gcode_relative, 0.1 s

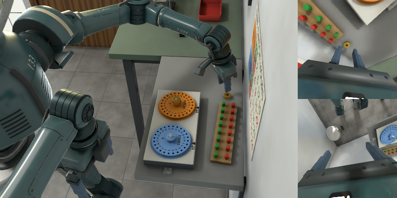R 344 -92 247, 0 0 -100, 0 100 0, 110. L 522 437 68, 14 12 -98, -66 75 0, 34. Base. Camera 653 -405 885, -31 62 -72, 93 36 -9

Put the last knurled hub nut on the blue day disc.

T2 G91 G1 X1.8 Y1.3 Z-6.2 A0.2 B0.0 C-2.1 S33.5
